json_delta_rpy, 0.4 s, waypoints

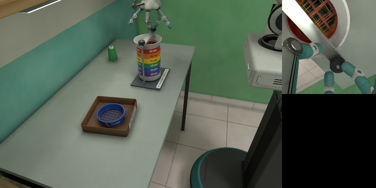R 629 -167 295, 0 0 -100, -5 -100 0, 44, tips 0 -30 147, 112 -37 129, 18 25 147, -17 24 147, -113 -36 130. Camera 317 868 671, 29 -74 -61, -95 -32 -6

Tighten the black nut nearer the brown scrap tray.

{"arm": {"position": {"x": 3.8, "y": 149.7, "z": -0.6}, "rotation": {"roll": 0.0, "pitch": -0.2, "yaw": 28.5}, "thumb": {"thumb_x": 0.0, "thumb_y": 0.2, "thumb_z": 0.0}, "index": {"index_x": 0.0, "index_y": -0.3, "index_z": -0.4}, "middle": {"middle_x": 0.1, "middle_y": 0.3, "middle_z": 0.0}, "ring": {"ring_x": -0.3, "ring_y": 0.2, "ring_z": 0.1}, "little": {"little_x": 0.5, "little_y": 0.1, "little_z": -0.4}}}
